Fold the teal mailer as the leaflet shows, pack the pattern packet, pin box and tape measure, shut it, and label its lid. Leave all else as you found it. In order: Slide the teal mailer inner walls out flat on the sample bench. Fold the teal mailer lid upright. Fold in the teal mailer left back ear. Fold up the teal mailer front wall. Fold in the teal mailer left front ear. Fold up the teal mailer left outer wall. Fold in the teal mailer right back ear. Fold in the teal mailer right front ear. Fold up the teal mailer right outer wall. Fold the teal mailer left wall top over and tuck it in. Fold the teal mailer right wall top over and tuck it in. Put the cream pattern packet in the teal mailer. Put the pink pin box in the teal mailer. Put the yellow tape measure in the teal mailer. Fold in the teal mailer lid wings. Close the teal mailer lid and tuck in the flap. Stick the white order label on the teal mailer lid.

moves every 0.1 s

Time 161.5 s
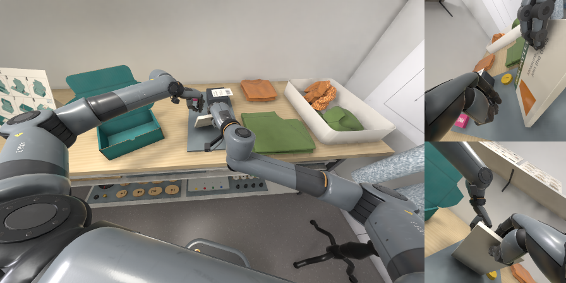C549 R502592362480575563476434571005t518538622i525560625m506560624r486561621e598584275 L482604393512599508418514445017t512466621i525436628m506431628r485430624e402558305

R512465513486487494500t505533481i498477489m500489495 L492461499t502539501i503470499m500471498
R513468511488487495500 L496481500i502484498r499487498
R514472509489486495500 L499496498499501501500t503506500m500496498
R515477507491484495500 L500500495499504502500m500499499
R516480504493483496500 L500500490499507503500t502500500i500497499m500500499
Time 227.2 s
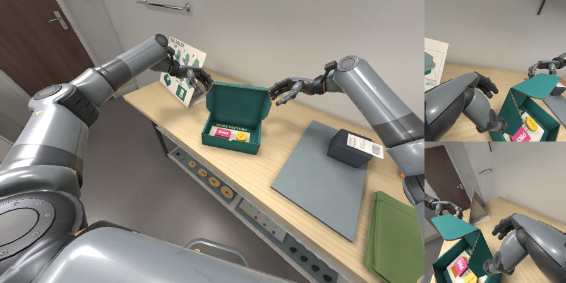C549 R566581379423563487486504599058t517509623i527584625m506584625r484584621e610565272 L493580397562563453442497419058t517490624i527416625m506416625r484416621e417550316

hold
R499500500t500503500m500498499r500498500 L501500499t500498500i500501500m500502500r500502500
R492499500m500499499r500497500 L507500496t500496500m500501500r500503500
R483499500t500512499i500496499m500497499r500495500 L515499492t500489499i500505499m500503499r500506500
R478499499t500504500i500498499m500497500r500497500 L520499490t500497500i500503500m500504500r500503500
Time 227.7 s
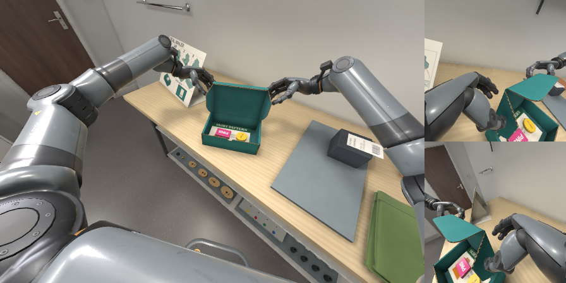C549 R562581379423563487486504599049t517516623i527582625m506582624r484580621e610566273 L497580395562563453442497419048t517483623i527419624m506418624r484420621e417550316

R477500498t500504501i500496500m500496501r500496500 L520499489t500496500i500503500m500503500r500505500
R482503495503500499500t500500501i500495501m500496501r500497500 L516501487503501499500t501485497i499509499m500506499
R486506489507500499500t500504500i500497500m500499500r500496500 L510504485506501498500t502474494i499515498m500508498r500504500
R491509484510500498500t501518497i499490499m500495499 L503508483509500497500t503469491i499518497m500511498e480501488
R493512481512500497500t502524494i499487497m500493498r500496500 L498511481511500497500t500509502i500498501m500501501r500502500e475500484
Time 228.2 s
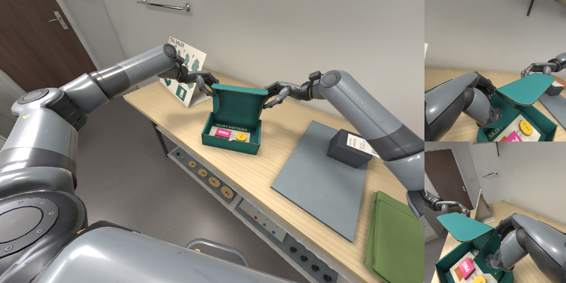C549 R554584374425566494486493599033t517525623i526574624m506576624r485575621e613570268 L503582388563566460441507419016t518463619i526431623m506430623r485425621e411551313

R494514480514500497500t501514497i499492499m500496499 L497515479512500497500t499519504
R495516481514500497500t501507499i499492499m500495500r501494500e513511472 L496517480513500497500t499523504i501493501
R496517482515500497500t500499501i500495500e512508473 L496515481515500496500t499514501i500497500
R496519482515500496500t499497502i500496500m500498501r500495500e509511473 L495515482516501496500t500508500i500500501
R498520482516500496500t499496501r500496500e506514474 L493517483516501496500t500503500i500501500
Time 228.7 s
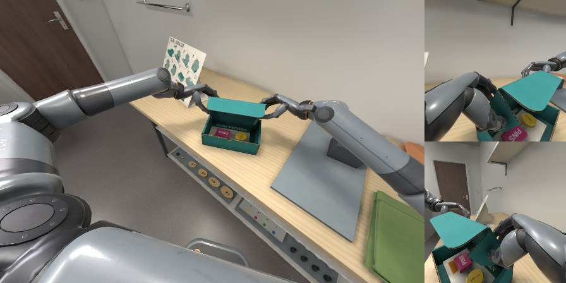C549 R552591366429570512486469594022t517532622i526571624m506570624r485569621e619575253 L501589379567570476442529424046t516488624i526425625m506426624r485426621e399553303

R500520484516500496500t499496501i500498500 L492518486516500495500t501500500
R502520486515500496500i500498500 L491519488516500495500t501497500
R504518488514500496500t500497501i500499500 L491518491516501496500t501495500
R504513493509500498500 L494512494510501497500t500494500
Rm500499500 L498505498504500499500t500494500
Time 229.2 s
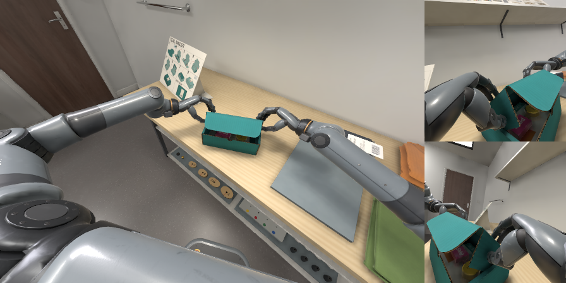C549 R553599360434569530483447583028t516527623i526572625m506572625r486566621e621581242 L496598374572569495445553435043t517485624i526426624m506426624r485426621e393563294

Rt501499500 Lt500493500i500503500m500502500
Ri500499500 Lt501484497i499509499m500505499
R501503500 Lt502480496i499512498m500507499r501506500
Lt501492498i500506499m500503499r501507500
Rm500499500 Lt500501501m500503500r501509500
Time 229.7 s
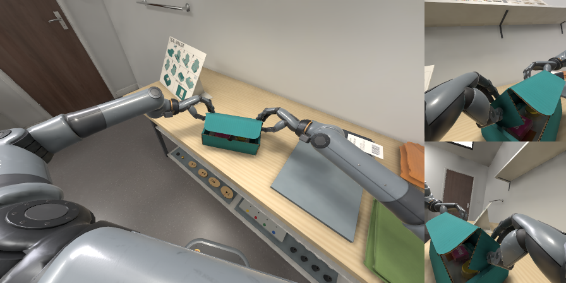C549 R553600359434569530483447583029t517526623i526571625m506572625r486566621e621581242 L496598374572569496445553436023t517470622i525432624m506430624r485431621e392563294

Li500503500m500503500r501507500
Lt500503501i500502500m500502500
Li500502500m500502500r500503500
Lt501500500i500502500m500502500
Lt501501500
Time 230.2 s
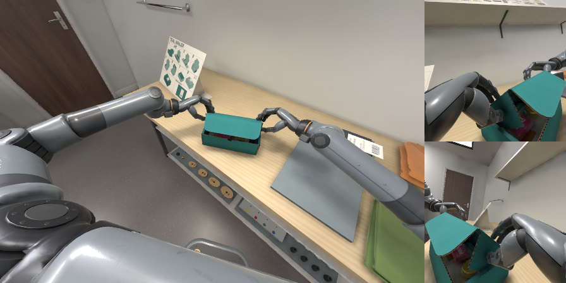C549 R553600359434569530483447583029t517525623i526571625m506572625r486566621e621581242 L496598374572569496445553436025t517473623i525432625m506432624r486438621e392563294

L499500499500500499500
L491494499504500496500i500501500m500501500
L482485498509500494500t500499500i500500499m500499500e492524480
L480481496508498498500t499500500i500498500m500498500r500498500
L487484494502496504500t499502500i500497500r499493500
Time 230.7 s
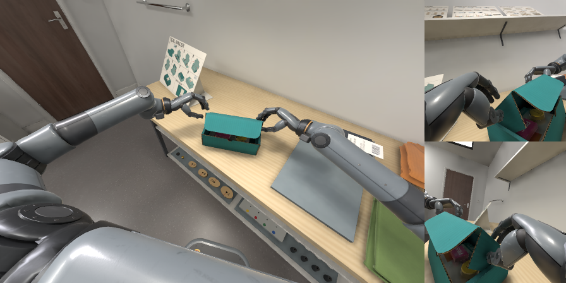C549 R554600360434569530483447583029t517525623i526571625m506572625r486566621e621581242 L490592373574567504449561440026t517473623i525432624m506431624r486437621e389568287

L496486494496495510500t500508501i501492501m500493500r499486500
L500488493492493514500t500503501i500498500m500498500r499493500
Rt500499500 L499488492491492515500t500507500i501494500m500494500r499492500
L498488492492492515500t500501500i500499500m500499500r500499500e502454497
L499488492491492515500t500507500i501494500m500494500r499494500e502474497
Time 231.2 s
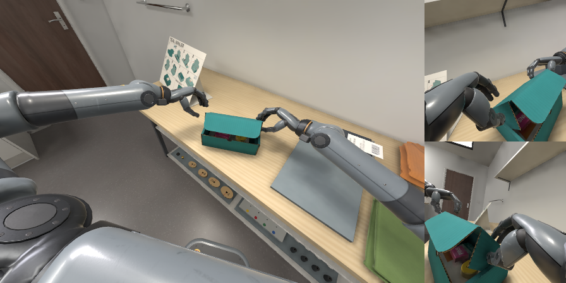C549 R553600360434569530483447583030t517525623i526572625m506572625r486566621e621581242 L488587369554584501444537426039t516480623i526426625m506425625r485425621e387540287

L500489492491492515500t500502500i500499500m500499500r500499500
L500489493492491515500t500507500i501494500m500494500r499494500
L501489493492491515500t500501500i500499500m500499500r500499500
L508490492493491515500t500506500i501494500m500494500r499494500
L517493491494491515500t501501500i500499500m500499500r500499500
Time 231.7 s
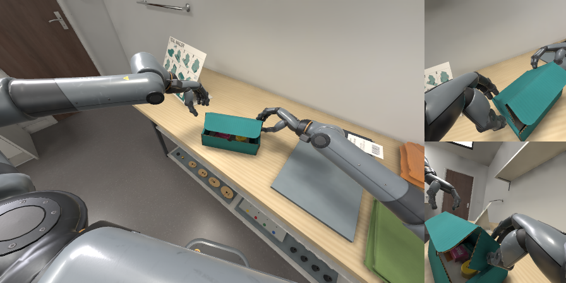C549 R553600360434569530483447583030t517525623i526572625m506572625r486566621e621581242 L490582364530595494451510413051t516487623i527420625m506419625r484419621e390536289

L530495490497490515500t501506500i501494500m500494500r499494500
L541496489500488514500t500501500i500499500m500499500r500499500
L548497488502487514500t500506500i501494500m500494500r499494500
L548498488502487514500t500501500i500499500m500499500r500499500e553503545
L540500491502490511500t500507500i501494500m500494500r499494499e548498534
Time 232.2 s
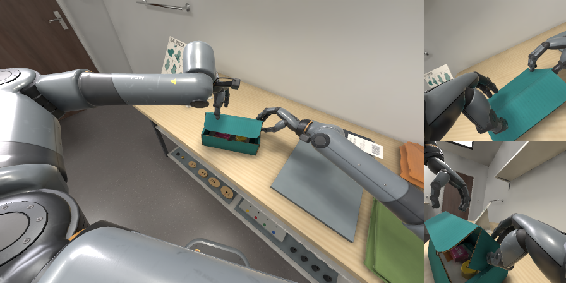C549 R553600359434569530483447583031t517525623i526572625m506572625r486566621e621581242 L511580358505600498471500404061t517492624i527415625m506414625r484414621e409539311

L529503494501493508500t500501500i500499500m500499500r500499499
Rt500498500m500499499r499506500 L515505498499496505500
Rt500495500i500503499m500502499r499508500 L506506502498499502500t500498500m500502500r500502500
Rm500503499 L501506503498501500500t500499500r500505500
Ri500503500 L500504501498501500500t500489500i500506500m500503500
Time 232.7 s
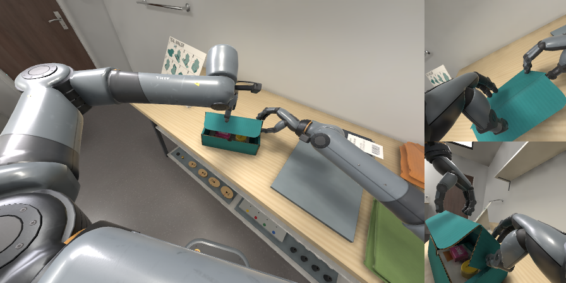C549 R553600359434569530483447583037t517520623i526574624m506575624r485573621e621581242 L517583358499600496475496403062t517492624i527414625m506414625r484416621e420540317

Rm500501500 Lt500498500i500502500r500502500
Lt500493500i500504500m500503500r500501500
R500500500 L500500500t501480497i499512499m500508499
Ri500499500 L500501500t500499500i500503500m500503500r500503500
R499499500 L500505502502500500500t500501500i500501500m500502500r500504500
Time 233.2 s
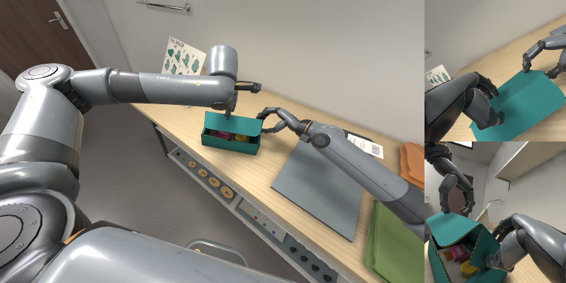C549 R553600360434569530483447583039t517520623i526576625m506575624r485574621e621581242 L517583358499600496475496403038t517476623i526424624m506421624r484418621e420540317

R499498500501499499500i500498500m500499501 L501509503504500499500t500508501i500498500m500501500r500504500
L500510500510500497500t500503500
Rt500499500r500501500 L499510496515500496500t500501500i500501500m500502500r500502500
R500499499 L498509494518500495500t500496500i500502500m500501500r500505500
R504498499t500497500i500503500m500502499r500503500 L498510495519500495500t500492499i500503500
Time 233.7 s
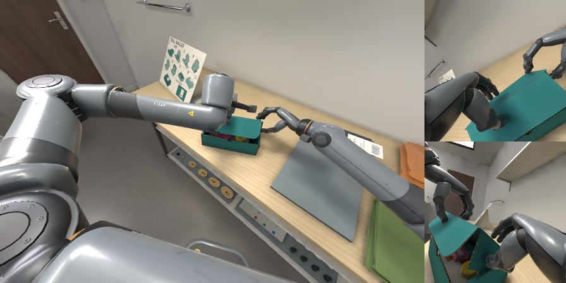C549 R554599359434569530482447583038t516519623i526574625m506575625r485575621e621581242 L517588358505598520476521405044t517483623i526423624m506422624r485424621e417545316

R518495497t500494500i501507500m500506499r499506500 L499511496519500495500
R532491495t500498500i500503500m500502500r500502500 L499512496519500495500i500502500m500501500r500502500
R539488494t500494500i501506500m500506500r499506500e503498491 L499512496519500495500t500496500i500503500m500502500r500503500e496517497
R537488493t500491500i501508500m500508500r499508500e503498487 L499512496519500494500t500497500m500502500e498517498
R523492495m500508500e502498492 L499512497519500494500i500503500m500502500r500503500
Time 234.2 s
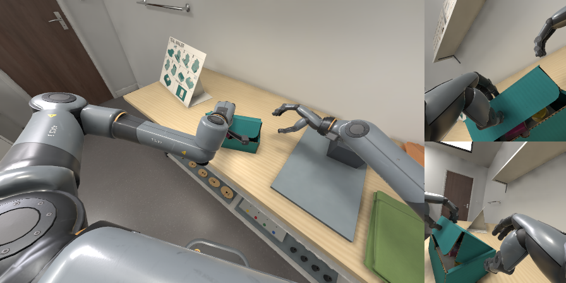C549 R570594356434569531482446582058t516510623i527584625m506584624r484584621e623580236 L516593357513584553479554419034t516475622i526427625m506424624r485428621e414554315

R509498499 L499513497518500495500t501497500i500503500m500503500r500503500
L499516497517500496500
L498519495516500496500t501497500m500502500
L498519494511500497500i500503500m500502500
L498516493504500499500t500497500
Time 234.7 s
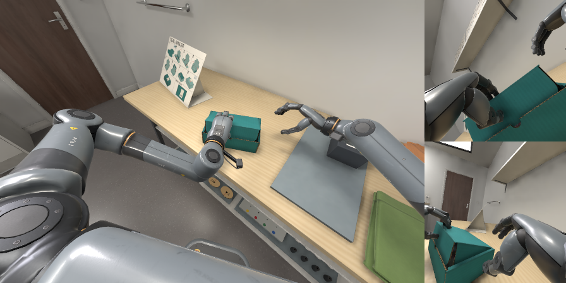C549 R571594356434569530482447583063t516507623i527587625m506587625r484586621e623580235 L516600355518567572483574435030t517474623i526428625m506427624r485430621e415565313

L499509495494500501500i500504499m500502500r500501500e499499500
L499504497485500504500i500503499e497489501
L499502497482500505500t500501500i500501500m500500499r500500499e497486501
L498503495482500505500i500499500m500499500r500499500
L498508492483500504500t500503500i500499500m500499500
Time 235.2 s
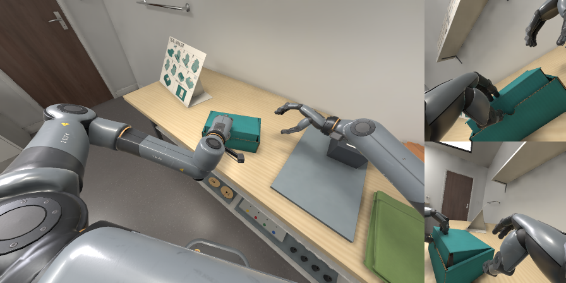C549 R571594356434569530482447583063t516507623i527587625m506587625r484586621e623580235 L515603352514583554479556420029t517473623i526427625m506427624r485430620e414561313

R500500500 L498513490484500504500t500503500i500499500m500499500r500498501
L498517493484500505500t500503500i500498500m500499500r500497500
L499517496483500505500t500507500i501494500m500496500r499494500
L499511498489500503500t500511501i501492500m500491500r499491500
Lt500510501m500491500r499492500
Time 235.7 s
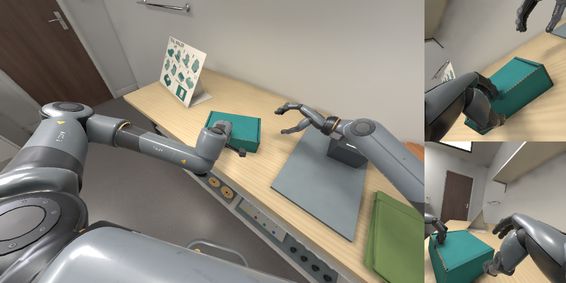C549 R571594356434569530482447583063t516507623i527587625m506587625r484586621e623580235 L514610348508595530476531408046t517483623i527421625m506419624r485422621e414559314

R500500500 Lm500493500
Lt500503500i500498500m500495500
Lm500501500
Lt500501500m500504500
Lm500505500
R500501501
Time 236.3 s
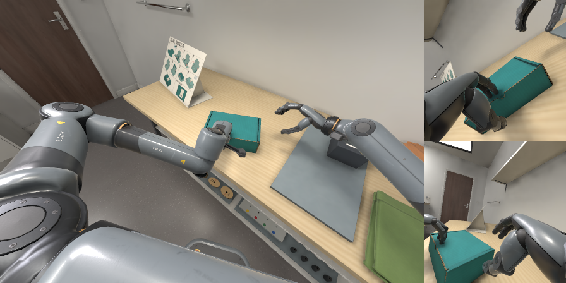C549 R571594356434569530482447583063t516507623i527587625m506587625r484586621e623580235 L514610348508595530476531408054t516487624i527418625m506416624r484419621e413559314

hold
R500500501 Lm500503501
Lm500504501
hold
R510500493501500499500t500507500i499494500m500494500r500495500 L499496500t500495500i500505500m500506500r500505500
R528499480505501496500t500513500i499489500m500489500r501489500 L497483500499502500500e494486498
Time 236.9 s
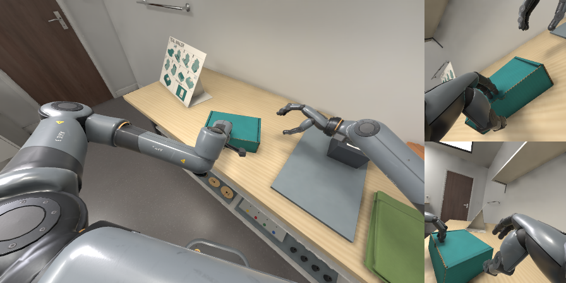C549 R573594355435569531482446582061t516508623i527585625m506585625r484586621e623580234 L514610348507595529476530408051t516487624i527419625m506419625r484419621e413559313

R541498469508502494500t500513500i499488500m500488500r501488500 L491476502501506499500i500505500m500505500r500505500e482478491
R545497464508502494500t501503500i500498500m500499500r501494500 L482481506502512498500t500496500i500505500m500505500r500505500e467478479
R544497465508502494500t502516498i499492499m500496499r500495500 L474489510502516498500t500496500i500505500m500505500r500505500
R544497467508502493500t500501500i500496500m500496500 L470493513502518498500i500505500m500505500r500505500
R545498467508502493500t500502500 L470494513503519498500t500496500i500505500m500505500r500505500
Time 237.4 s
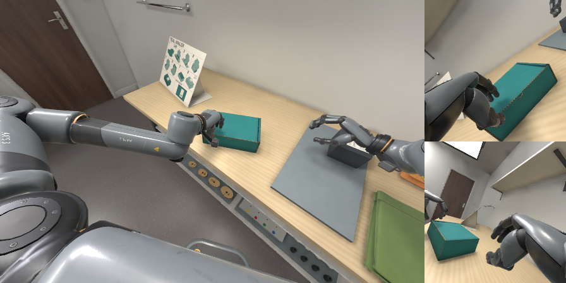C549 R599592336446571545478436574032t517524623i526572625m506573624r485573621e623582213 L503601353518594529454534418035t517480624i526428625m506428625r485429621e397547301

R546498466508502494500t500507498i500494499m500497499e489510470 L471494513503519498500t500496500i500505500m500505500r500505500
R546499466508502494500t502523494i499487497m500494498e488510474 L471495513503519498500t500496500i499505500m500505500r500505500
R545498467508502494500t500497501i500501500m500500501e488511479 L471496513503519498500t500495500i499505500m500505500r500505500
R545498467508502494500m500501501e488511483 L473499513503519497500t500495500i499505500m500505500r500505500
R545499467508502493500m500503501e489510487 L476504513503519496500t500495500i499506500m500505500r500505500
